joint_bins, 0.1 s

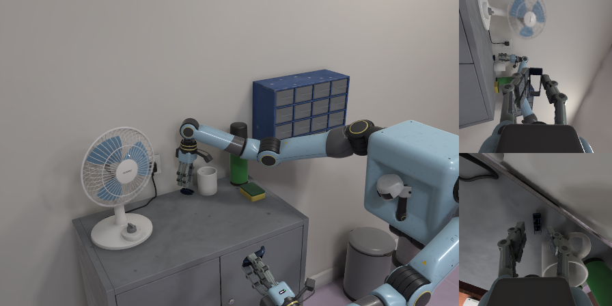R joints 63 46 45 23 -105 23, 530 -677 56, 9 -6 -99, -82 -57 -4, 39. L joints 51 -5 46 107 -81 5, 645 -24 145, 9 -93 35, 5 36 93, 25. Torso joints 388. Camera 1153 756 870, -46 -79 -41, -86 50 -1

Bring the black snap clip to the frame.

128 128 127 128 128 128 97 128 128 127 128 128 128 1 128
